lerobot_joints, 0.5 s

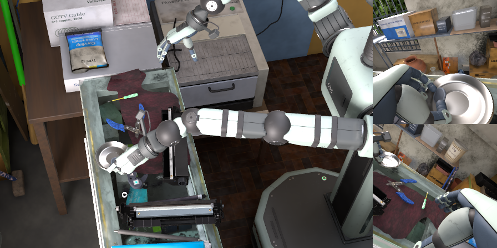R joints 145 37 53 99 56 -11 -13, 560 -188 158, 4 25 -97, 99 -16 0, 81, tips 13 -11 103, 17 89 104, 3 89 106, -10 90 103. L joints 96 -15 24 15 32 -21 30, 787 43 19, 40 -42 -81, -77 -64 -4, 10, tips 15 -23 90, 14 -55 92, 6 -37 54, -8 -35 49. Torso joints 705. Camera 828 1008 1500, -15 -58 -80, -98 21 2
{"right_j1.pos": 144.6, "right_j2.pos": 37.4, "right_j3.pos": 53.3, "right_j4.pos": 99.4, "right_j5.pos": 56.3, "right_j6.pos": -10.7, "right_j7.pos": -13.1, "right_grip.pos": 100, "right_thumb_x.pos": 12.7, "right_thumb_y.pos": -10.7, "right_thumb_z.pos": 103.2, "right_index_x.pos": 17.3, "right_index_y.pos": 89.4, "right_index_z.pos": 103.9, "right_middle_x.pos": 3.4, "right_middle_y.pos": 89.3, "right_middle_z.pos": 105.6, "right_ring_x.pos": -10.2, "right_ring_y.pos": 90.3, "right_ring_z.pos": 102.6, "left_j1.pos": 96.1, "left_j2.pos": -15.5, "left_j3.pos": 23.7, "left_j4.pos": 15.1, "left_j5.pos": 32.0, "left_j6.pos": -20.6, "left_j7.pos": 30.1, "left_grip.pos": 13, "left_thumb_x.pos": 14.8, "left_thumb_y.pos": -22.8, "left_thumb_z.pos": 90.4, "left_index_x.pos": 14.4, "left_index_y.pos": -54.7, "left_index_z.pos": 92.3, "left_middle_x.pos": 5.7, "left_middle_y.pos": -37.1, "left_middle_z.pos": 54.2, "left_ring_x.pos": -8.1, "left_ring_y.pos": -35.1, "left_ring_z.pos": 48.7, "t1.pos": 705.3}

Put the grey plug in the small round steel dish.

{"right_j1.pos": 144.6, "right_j2.pos": 37.4, "right_j3.pos": 53.3, "right_j4.pos": 99.3, "right_j5.pos": 56.4, "right_j6.pos": -10.8, "right_j7.pos": -13.1, "right_grip.pos": 100, "right_thumb_x.pos": 13.0, "right_thumb_y.pos": -10.7, "right_thumb_z.pos": 102.7, "right_index_x.pos": 17.2, "right_index_y.pos": 89.0, "right_index_z.pos": 104.7, "right_middle_x.pos": 3.7, "right_middle_y.pos": 90.0, "right_middle_z.pos": 105.8, "right_ring_x.pos": -10.1, "right_ring_y.pos": 90.2, "right_ring_z.pos": 102.6, "left_j1.pos": 95.5, "left_j2.pos": -15.4, "left_j3.pos": 20.8, "left_j4.pos": 16.3, "left_j5.pos": 29.9, "left_j6.pos": -20.5, "left_j7.pos": 33.4, "left_grip.pos": 0, "left_thumb_x.pos": 15.0, "left_thumb_y.pos": -26.2, "left_thumb_z.pos": 88.7, "left_index_x.pos": 14.9, "left_index_y.pos": -49.4, "left_index_z.pos": 90.1, "left_middle_x.pos": 5.7, "left_middle_y.pos": -37.1, "left_middle_z.pos": 54.1, "left_ring_x.pos": -8.0, "left_ring_y.pos": -35.1, "left_ring_z.pos": 48.6, "t1.pos": 704.8}
